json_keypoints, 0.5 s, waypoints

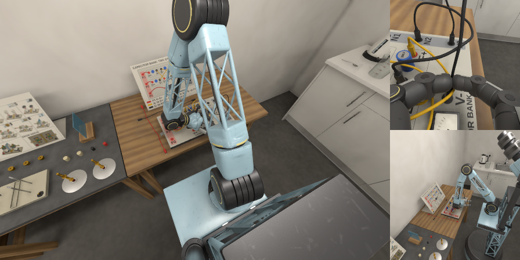R 469 -155 76, -1 -89 -46, -100 -3 8, 0, tips 0 -15 158, 30 126 155, 0 4 161, -30 126 155. Base. Camera 3 173 790, 51 -24 -83, -43 -90 0
{"arm": {"points": [470.6, -48.4, 131.0, 478.8, -154.8, 75.1, 458.9, -155.3, 76.7], "thumb": [0.0, -15.2, 158.3], "index": [30.3, 126.3, 155.0], "middle": [0.0, 4.2, 160.6], "ring": [-30.3, 125.8, 155.3]}, "base": [0.0, 0.0, 0.000]}

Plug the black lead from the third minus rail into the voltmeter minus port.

{"arm": {"points": [472.3, -44.4, 117.2, 479.9, -147.7, 55.8, 460.0, -148.3, 57.6], "thumb": [0.0, -7.8, 154.2], "middle": [0.0, -8.8, 153.3], "ring": [-30.3, 125.3, 156.0]}, "base": [0.2, 0.0, 0.000]}
